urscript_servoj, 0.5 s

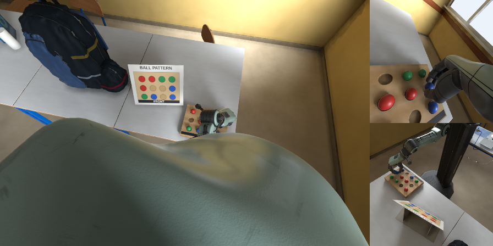R joints -24 -4 99 -27 -69 49, 520 114 826, 0 0 -100, 93 -37 0, 20, tips 19 35 149, 31 72 150, 7 75 150, -14 52 67. Torso joints 760. Camera 79 35 1717, 33 24 -91, 59 -81 0
servoj([-0.4162, -0.0766, 1.7305, -0.4750, -1.2113, 0.8591])
rq_move(212)
set_thumb([0.019, 0.035, 0.149])
set_index([0.031, 0.072, 0.150])
set_middle([0.007, 0.075, 0.150])
set_ring([-0.014, 0.052, 0.067])
set_torso([0.760])

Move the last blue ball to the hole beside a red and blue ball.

servoj([-0.4188, -0.0747, 1.6841, -0.4880, -1.1721, 0.8855])
set_index([0.031, 0.073, 0.150])
set_middle([0.008, 0.076, 0.151])
